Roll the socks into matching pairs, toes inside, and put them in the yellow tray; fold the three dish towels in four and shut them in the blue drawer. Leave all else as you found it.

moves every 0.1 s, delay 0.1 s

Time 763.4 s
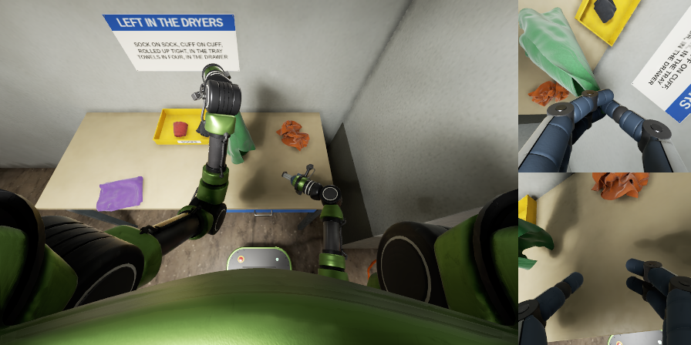C563 R543693345482572567594533489049t500466645i512533647m488533647e557649221 L475610388499578563453444568000t500504645i512501646m488496648e465641286 E500563

R474489508517489489500 L520494510497503489500
R473488506517489489500 L520493509496503490500
R473488505517489490500 L519492509496503490500
R472487504516489490500 L519492508496503491500
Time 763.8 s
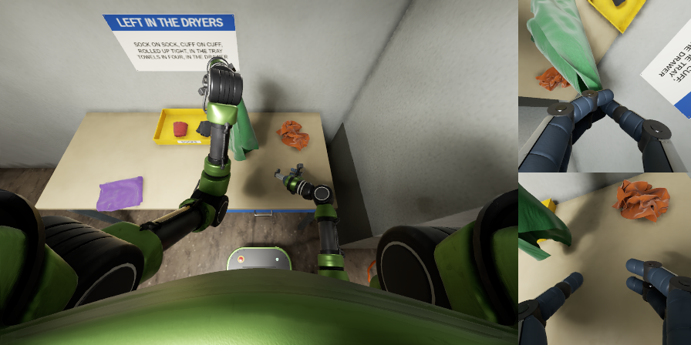C563 R535690348482562577597522505049t500466645i512533647m488533647e560649221 L482609391510579560450452572000t500504645i512501646m488496648e466638291 E500563

R473487503516489491500 L519491508497503491500
R474487502515489491500 L518492506497502491500
R475488501514490492500 L516492505497502491500
R479490500512492493500 L514493504497502493500
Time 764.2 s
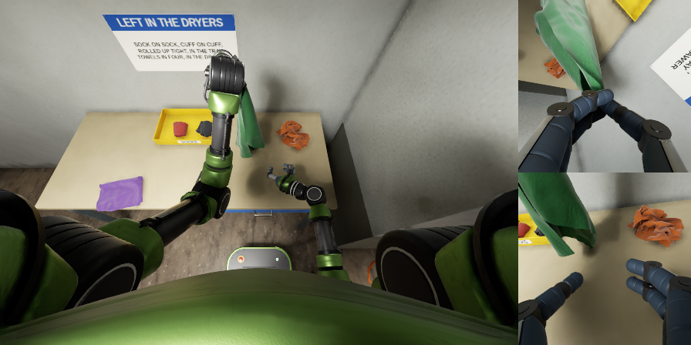C563 R527686350478550584598510519049t500466645i512533647m488533647e562649221 L488607394519580556448460575000t500504645i512501646m488496648e468635296 E500563

R483492499510494495500 L510494503497502494500
R489495499 L507496501
hold
R497498499502499499500
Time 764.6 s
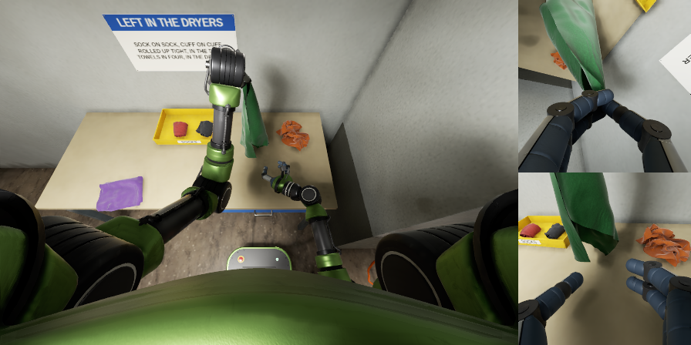C563 R521683350475542587596501527049t500466645i512533647m488533647e564649221 L492605395526580553446466577000t500504645i512501646m488496648e469632300 E500563

R499499499
hold
R500500499500500500500
hold
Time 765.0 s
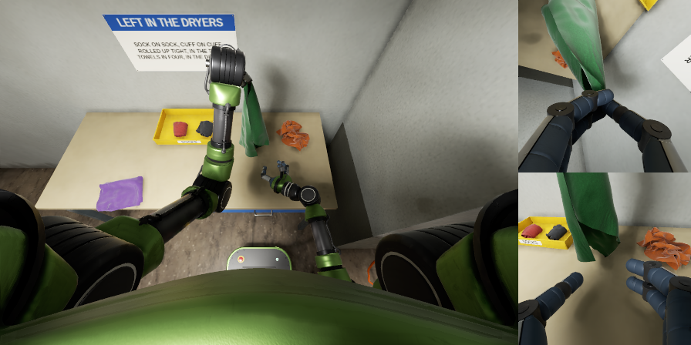C563 R520682350475540588596500528049t500466645i512533647m488533647e564649221 L493605395527580553446467577000t500504645i512501646m488496648e469632300 E500563

hold
hold
hold
hold
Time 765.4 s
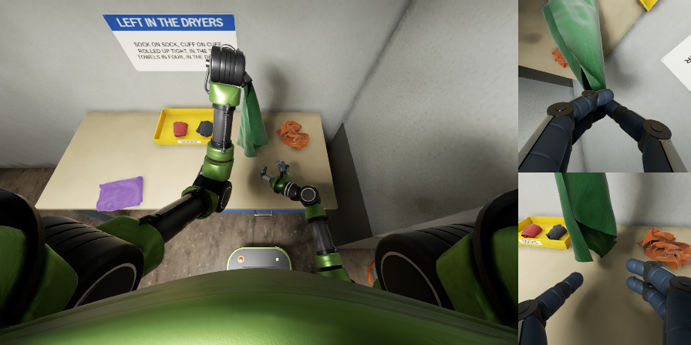C563 R520683350475541588596500528049t500466645i512533647m488533647e564649221 L493605395527580553446467578000t500504645i512501646m488496648e469632300 E500563

hold
hold
hold
hold
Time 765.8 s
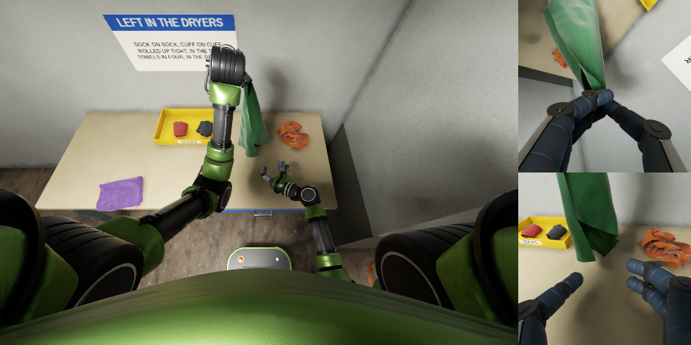C563 R520683350475541588596500528049t500466645i512533647m488533647e564649221 L492605395527580553446467577000t500504645i512501646m488496648e469632300 E500563

R500502502500497500500
R500506507500493500500
R500510513500488500500
R499514517500484500500 L499499499
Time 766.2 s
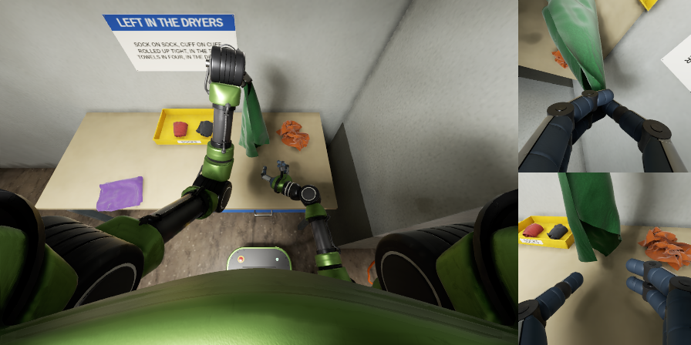C563 R520683351473541587595500530049t500466645i512533647m488533647e563649223 L492605395527580553446467577000t500504645i512501646m488496648e469632300 E500563

R499516521500480500500
R498518522501478500500
R497518523501477501500
R496517522501476501500
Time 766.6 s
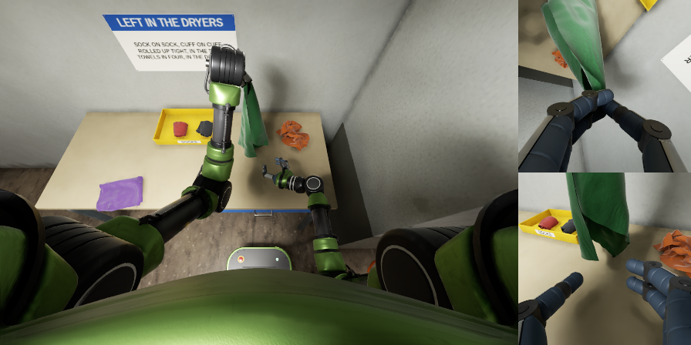C563 R520688357457540581588500547049t500466645i512533647m488533647e561651235 L492605396527580553446467577000t500504645i512501646m488496648e469632300 E500563

R496516522500476500500
R495515521500476500500
R494513520500476500500
R493512518500476500500
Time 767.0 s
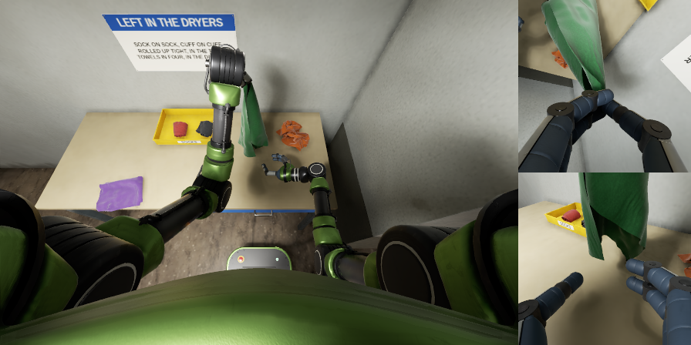C563 R518694364437539567573500568049t500466645i512533647m488533647e561652254 L492605395527580553446467577000t500504645i512501646m488496648e469632300 E500563

R493510517500478500500
R492509515500481500500
R491508514500487500500
R489507512
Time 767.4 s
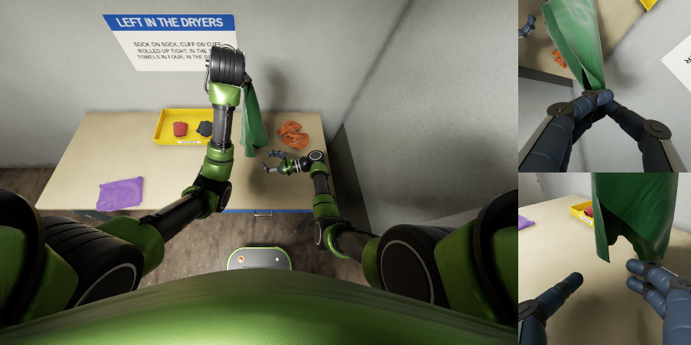C563 R515698369423539551555500584049t500466645i512533647m488533647e562647274 L492605395527580553446467577000t500504645i512501646m488496648e469632299 E500563

R487506511
R485506510
R484506511
R483506510
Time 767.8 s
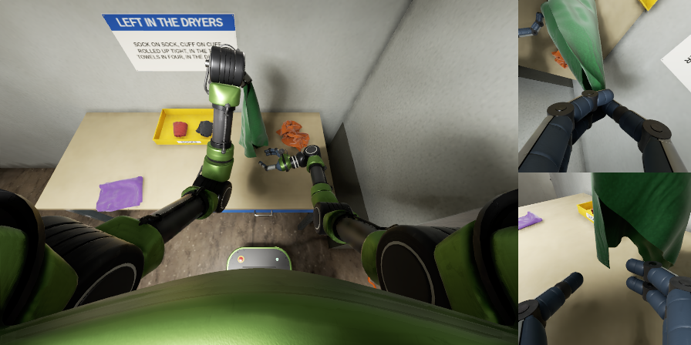C563 R512700373420538546549500587049t500466645i512533647m488533647e562644283 L492605395527580553446467577000t500504645i512501646m488496648e469632299 E500563

R481505510
R481504508
R480503507
R481502505
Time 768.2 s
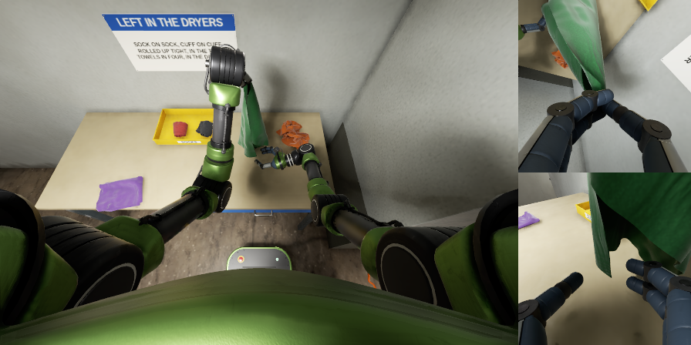C563 R506702376420539546549500587049t500466645i512533647m488533647e560641289 L492605395527580553446467577000t500504645i512501646m488496648e469632299 E500563

R483501504
R486500502
hold
hold
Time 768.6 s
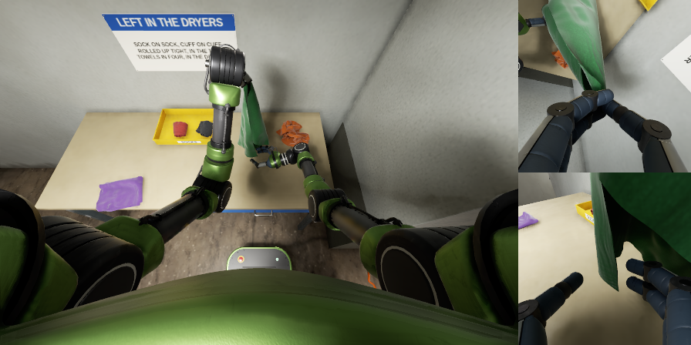C563 R501703378420539546549500587049t500466645i512533647m488533647e558639292 L492605395527580553446467577000t500504645i512501646m488496648e469632299 E500563

hold
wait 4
R500498498
hold
hold
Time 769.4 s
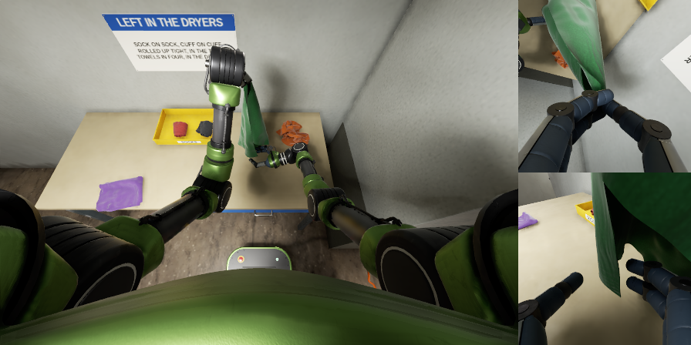C563 R500703378420539546550500587049t500466645i512533647m488533647e558639292 L492605395527580553446467578000t500504645i512501646m488496648e469632299 E500563

hold
hold
R499498500t500504501i500495500m500495500
hold
R498498501t500505500i500495500m500495500
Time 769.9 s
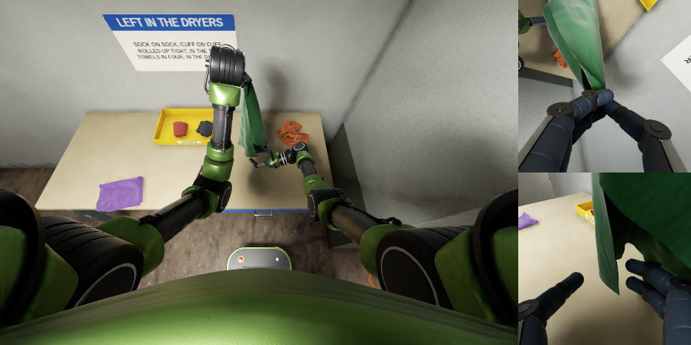C563 R500703378420539546550500587046t500468645i512531647m488531647e558639292 L492605395527580553446467577000t500504645i512501646m488496648e469632299 E500563

R498498501t500505500i500495500m500495500
R498498501t500506500i500495500m500495500
R499498501t500505500i500495500m500495500
R499498501t500505500i500495500m500495500
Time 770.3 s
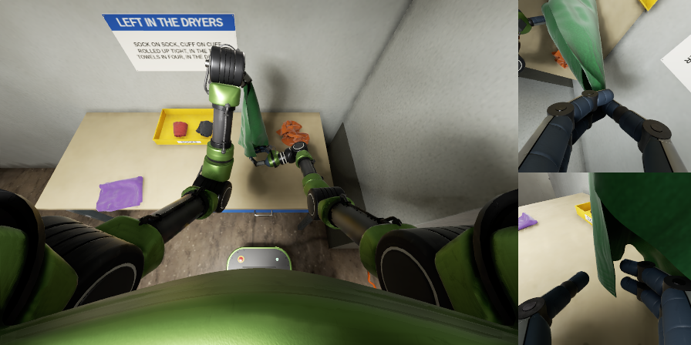C563 R499702379420539546550500587034t500474646i512525647m488525647e558639293 L492605395527580553446467577000t500504645i512501646m488496648e469632299 E500563

R499498501t500505500i500495500m500495500
Rt500505500i500495500m500495500
Rt500505500i500495500m500495500
Rt500505500i500495500m500495500
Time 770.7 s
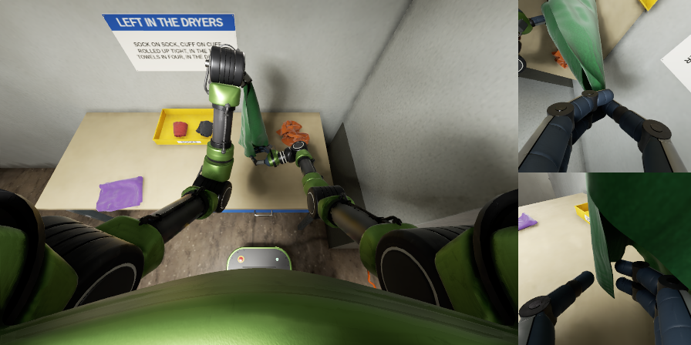C563 R499702380420539546550500587023t500480646i512520647m488519647e557638294 L492605395527580553446467577000t500504645i512501646m488496648e469632299 E500563

Rt500505500i500495500m500495500
Rt500505500i500495500m500495500
Rt500505500i500495500m500495500
Rt500505500i500495500m500495500
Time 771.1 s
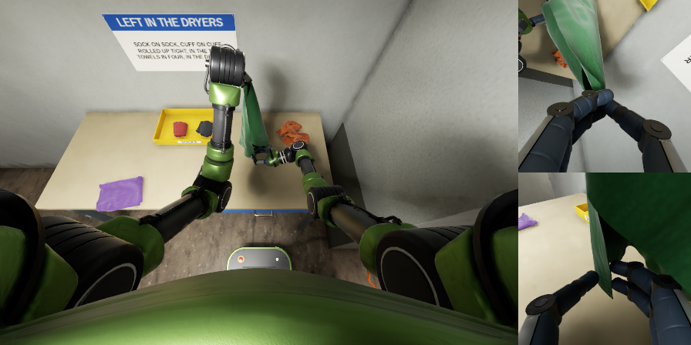C563 R499702380420539546550500587011t500486646i512514647m488514647e557638294 L492605395527580553446467577000t500504645i512501646m488496648e469632299 E500563

Rt500505500i500495500m500495500
Rt500505500i500495500m500495500
Rt500505500i500495500m500495500
Rt500505500i500495500m500495500
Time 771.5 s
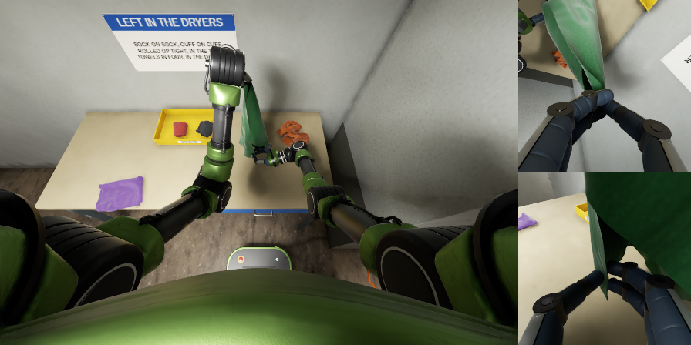C563 R499702380420539546550500587000t500491646i512509647m488508647e557638294 L492605395527580553446467577000t500504645i512501646m488496648e469632299 E500563

Rt500505500i500495500m500494500
Rt500506500i500494500m500494500
Rt500503499i500497499m500497499
Rt500513494i500490495m500490495
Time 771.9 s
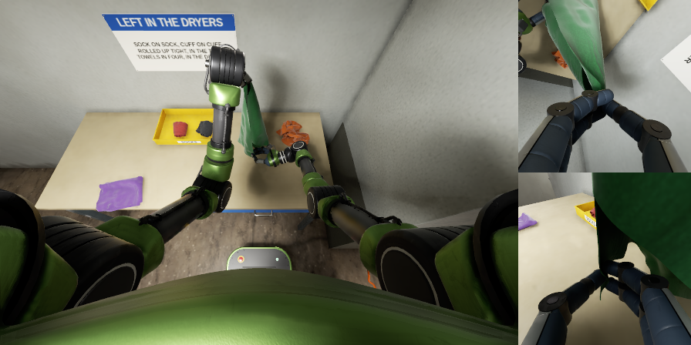C563 R499702380420539546550500587000t500493647i512506648m488506648e557638294 L492605395527580553446467577000t500504645i512501646m488496648e469632299 E500563

Rt500522488i500482491m500482491
Rt500527484i500478489m500478489
hold
hold
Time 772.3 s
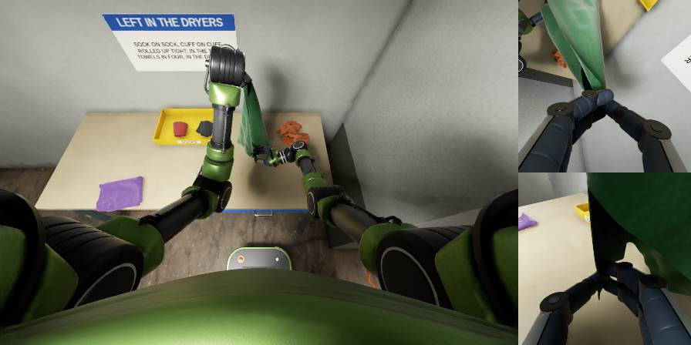C563 R499702380420539546550500587000t500496646i512504647m488504647e557638294 L492605395527580553446467578000t500504645i512501646m488496648e469632299 E500563

hold
hold
hold
hold
